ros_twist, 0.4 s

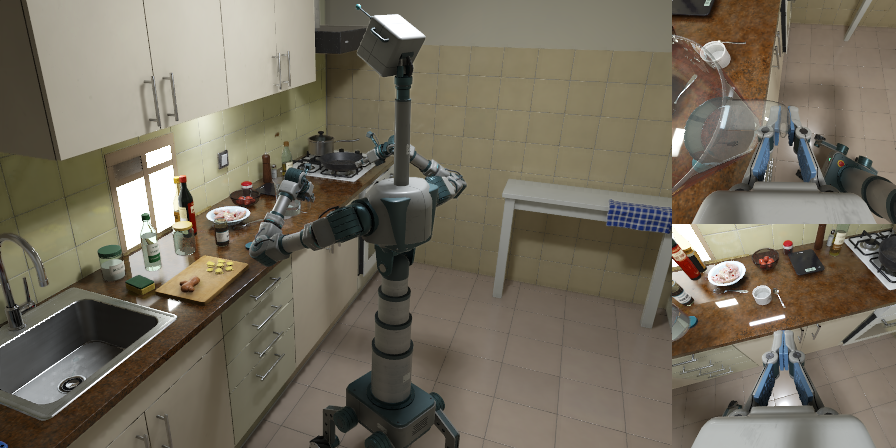R 525 -307 1195, 83 18 -53, 20 -98 -1, 0. L 503 -1 1111, 40 -64 -66, -87 -48 -6, 8. Base. Camera -1140 1297 1892, 69 -61 -40, -66 -75 0

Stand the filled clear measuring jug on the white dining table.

right_twist: {linear: {x: -0.001, y: -0.009, z: -0.002}, angular: {x: 0.01, y: 0.00, z: 0.00}}
right_gripper: {position: 0.000}
left_twist: {linear: {x: 0.000, y: -0.008, z: 0.000}, angular: {x: 0.00, y: 0.00, z: 0.00}}
left_gripper: {position: 0.000}
cmd_vel: {linear: {x: 0.007, y: -0.296}, angular: {z: -0.367}}
